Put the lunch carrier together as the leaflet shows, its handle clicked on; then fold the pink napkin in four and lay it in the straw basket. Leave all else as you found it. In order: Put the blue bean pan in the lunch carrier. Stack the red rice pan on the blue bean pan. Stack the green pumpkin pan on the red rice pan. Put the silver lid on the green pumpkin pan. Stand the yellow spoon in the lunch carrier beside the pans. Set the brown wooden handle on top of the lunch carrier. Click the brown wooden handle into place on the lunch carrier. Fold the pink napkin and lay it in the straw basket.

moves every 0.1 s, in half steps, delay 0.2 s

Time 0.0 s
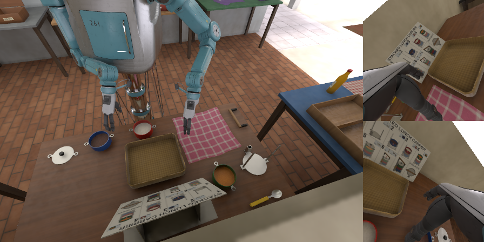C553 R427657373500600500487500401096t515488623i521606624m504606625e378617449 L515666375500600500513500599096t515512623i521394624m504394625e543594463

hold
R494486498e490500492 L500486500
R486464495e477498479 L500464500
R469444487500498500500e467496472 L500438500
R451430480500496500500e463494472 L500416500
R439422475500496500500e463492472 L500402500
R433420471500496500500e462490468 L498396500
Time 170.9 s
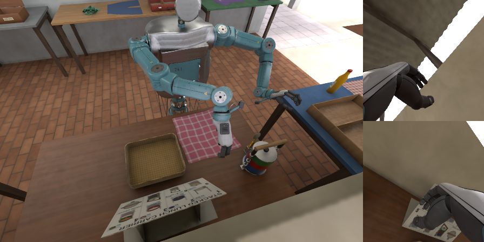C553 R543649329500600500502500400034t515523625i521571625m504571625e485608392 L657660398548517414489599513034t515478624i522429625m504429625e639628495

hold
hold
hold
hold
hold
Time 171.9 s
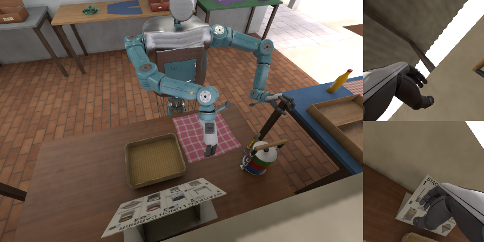C553 R535651332500600500504500400036t515522625i521573625m504573625e472608394 L648661392542521412491598519037t515479624i521427625m504427625e633627490

R499550602502450500500e421532486 L412532468543538488500
R497550604502448500500e433528491 L408532468543538486500
R497550604502448500500e444530497 L406534469543538486500
R499552604502448500500e454532500 L406536467543540486500
R501552604502448500500e462532502 L406534465543540488500
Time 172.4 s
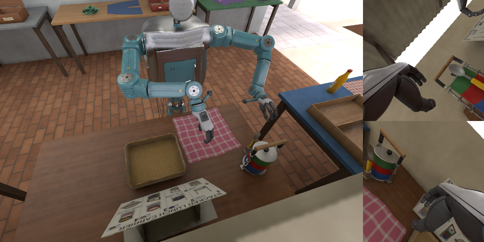C553 R534662357500600499545499411049t515515625i521579625m504579625e451616389 L625670385518549415513585551049t515485624i521421625m504421625e634623493

R501552604502448500500e468530504 L406534465543538488500
R499552604502448500500 L406536465543538486500
R499552602502448500500 L406536465543538486500
R499552602502448502500 L406536465543538488500
R499550598502450500500 L406536465543538488500
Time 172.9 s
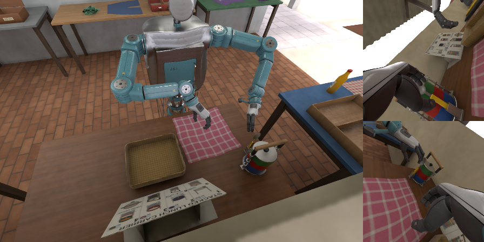C553 R534676385500600500581500441049t515515625i521579625m504579625e441624389 L599681376500578437544557569050t515486624i521421625m504421625e633621483

R499550596502452500500e498522506 L410536464541536486500
R499550594500454500500e506520506 L414538466539534486500
R498550590500456500500 L416538466537532488500
R498550584502458500500 L420542468537530488500
R500552578502460500500 L425544472533530488500
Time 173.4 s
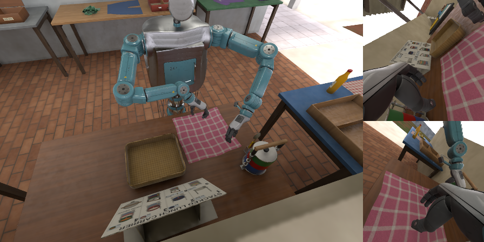C553 R533689411500600499598500482049t515515625i521579625m504579625e440632391 L575691368495596471572523565050t515486624i521421625m504421625e624618456

R499552570500464500500 L431544475530526491500
R499548554500474500500 L449540480522520493500
R500540534500484500500 L467536488514512495500
R501524516500492500500 L486522495506506498500
hold
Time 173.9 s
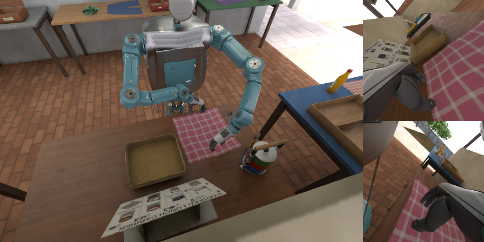C553 R533702428500600500599500513049t515515625i521579625m504579625e445639394 L558702362499600498587502550050t515486624i521421625m504421625e602626435

hold
hold
hold
L500500500
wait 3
R504518500500498500500 L504520498502498500500
R508536500 L506538496
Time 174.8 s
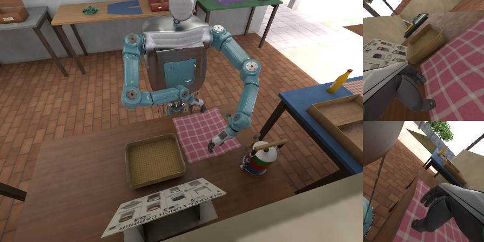C553 R533704430500600500599500515049t515515625i521579625m504579625e445641394 L557704362500600500588500548050t515486624i521421625m504421625e599629433

R506542500e508516506 L504542498e482524495
R502534498e504512504 L502534498
R500526498 L502526500
R500518502 L500520500
R500512502
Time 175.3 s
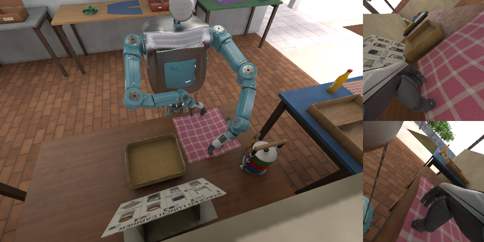C553 R534712429500600500599500516049t515515625i521579625m504579625e447644396 L558712361500600501587500549050t515486624i521421625m504421625e595633432

Rt501500500m500501500 Lm500499501
hold
R498508500502500500500 Li501499501m500498501
Rt502501500m501502500
Lt500499501i501498501
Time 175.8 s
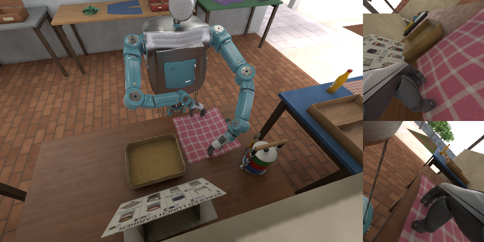C553 R535713429500600499599500516050t514514624i521579625m504579625e447645396 L557713361500600500587500549049t515486624i521422625m504422625e594635432

Rt501506500i500495500m500496500 Lt500495500i500505500m500504500
Rt501505500
L502510502500500498500t500495500i500506500m500505500
Rt501505500i500495500m500496500 Lt500495500i500506500m500505500
Rm500496500 L504510504m500505500
Rt501505500i500495500m500496500 Lt500496500i500506500m500505500
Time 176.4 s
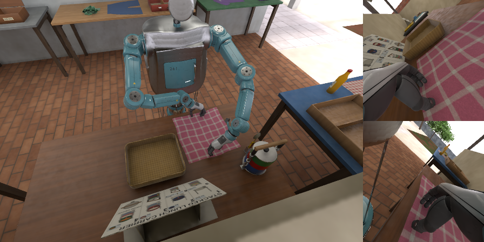C553 R535713429500600500599500516046t514515624i521575625m504575625e447645396 L557713361499600500587501549043t515483624i521425626m504425625e594635432

Rt501505500i500495500m500496500 Lt500495500i500506500m500505500
Rt501506500i500495500m500496500 Li500506500m500505500
Ri500495500m500496500 Lt499495500i500507500m500505500
Rt501506500i500495500m500496500 Lt499495500i500507500m500505500
Rt501506500i500495500m500496500 Lt499495500i500507500m500505500
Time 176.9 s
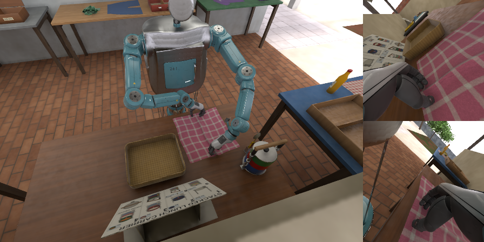C553 R535713430500600500599500516037t514517625i521569625m504569625e447645396 L557713361499600500587501549030t516478625i521431626m504433625e594635433

Rt501506500i500495500m500496500 Lt499494500i500507499m500505500
Rt501507500i500495500m500496501 Lt499494500i500508499m500505500
Rt501507500i500494500m500496501 Lt499494500i500507500m500505500
R498510498t501508500i500494500m500495500 Lt499494500i500505500m500505500
Rt501508500i500494500m500494500 Lt499498500i500506500m500505500
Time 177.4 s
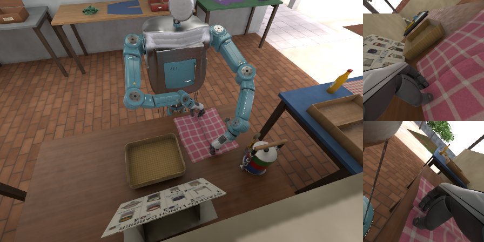C553 R535713430500600500599500516027t514521625i521563626m504563625e447645396 L558713361500600500587500549015t516471625i521441625m504441625e594635433

Rt500503499i501494499m500494499 Lt499499499i500506499m500505500
Ri501493499m500494499 Li500506499m500505500
Ri500494500m500494500 Li500505499m500505500
Ri500495500 Lt499497500i499500500m500500499
Ri500495499m500495500 Lt500487497i499505498m500502499
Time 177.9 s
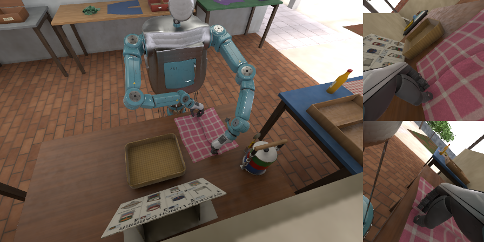C553 R534713429500600500599500516014t515525624i521554625m504554625e447645396 L558713361500600500587500549005t516469625i521450625m504449625e594634432

Rt501506499m500499499 Lt501477493i498512495m500505497
Rt501516497i499491496m500496498 Lt502471489i498515493m501508496
Rt502525492i498486493m501493496
Rt503526491i498485492m501492496 Li500516492
Ri498486493 Lt502472489m500508496
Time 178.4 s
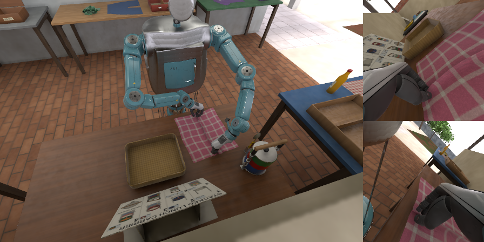C553 R534713429500600500599500516003t515529624i521546624m504549624e447645396 L558713361500600500587500549000t515466624i519453624m504452624e594634433

Lt502472489
Rt503523492i498485493
Rt503524491i498485492m500493497
R498504500t503525491m500492497 L498506502
R498484500 L500486502
